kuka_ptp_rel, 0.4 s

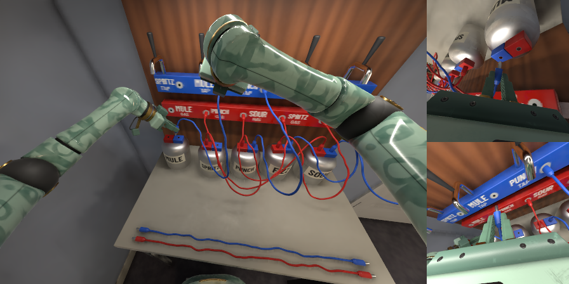R joints 93 16 -67 104 83 -128 -42, 564 -35 438, 81 0 -59, -21 -94 -28, 15. L joints 69 33 -54 75 105 -82 -7, 626 159 230, 31 -53 -79, 87 50 0, 15. Torso joints 374. Base. Camera 136 -1 615, 72 -1 -69, -2 -100 0

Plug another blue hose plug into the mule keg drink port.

R: PTP_REL {A1 -5.48, A2 0.35, A3 -0.04, A4 -8.67, A5 -14.50, A6 19.63, A7 -16.11}
R: GRIP(0.2)
L: PTP_REL {A1 -0.04, A2 -0.06, A3 -0.01, A4 -0.12, A5 -0.03, A6 0.10, A7 -0.12}
L: GRIP(0.0)
